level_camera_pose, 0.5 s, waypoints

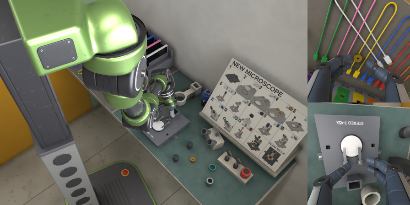R 42 1199 888, -16 99 6, -69 -16 71, 34, tips 0 -26 145, 12 25 147, -12 25 147. L -323 1221 1332, 0 100 0, -90 0 44, 33, tips 0 26 146, 12 -24 146, -12 -25 147. Base. Camera 1991, 0 78 63, 100 0 0
R510800472484599506431484571034t500500500i500500500m500500500 L419805583500600500410500544033t500500500i500500500m500500500 B500500500

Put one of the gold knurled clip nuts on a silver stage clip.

R534794430492600504415491552035i500501500
